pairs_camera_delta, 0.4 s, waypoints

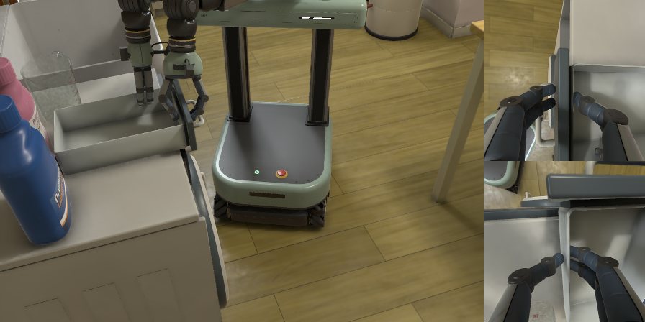R -246 -160 1212, -2 85 52, 29 50 -82, 2, tips 0 -9 144, 12 10 146, -12 10 146. L -137 -112 1134, -3 92 39, -97 8 -25, 23, tips 0 19 145, 12 -21 146, -12 -21 146. Camera 1596, -5 -73 -68

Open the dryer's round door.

R: position x=+0 y=-39 z=-35 rotation rx=-0.6 ry=+0.1 rz=+0.0 grip=+24 thumb thumb_x=+0 thumb_y=-13 thumb_z=+1 index index_x=+0 index_y=+11 index_z=+0 middle middle_x=+0 middle_y=+11 middle_z=+0 | L: position x=+3 y=-40 z=-31 rotation rx=-0.3 ry=+1.2 rz=+1.7 grip=+22 thumb thumb_x=+0 thumb_y=+12 thumb_z=+0 index index_x=+0 index_y=-9 index_z=+1 middle middle_x=+0 middle_y=-9 middle_z=+0
